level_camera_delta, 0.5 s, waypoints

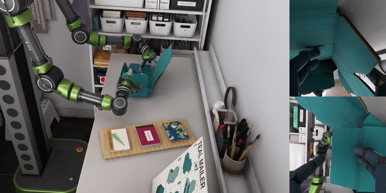R -11 806 1255, 35 24 91, 12 95 -30, 60, tips 0 -34 141, 12 39 147, -12 47 146. L 77 888 1449, 12 57 -82, 97 -25 -3, 73, tips 0 46 145, 12 -43 146, -12 -45 147. Base. Camera 923, 3 59 81, 100 -5 0

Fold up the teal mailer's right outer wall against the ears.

R500504502506497498499t500498499i500501500m500493500 L493515498501501499519t500499501i500462493m500500500 B500500500
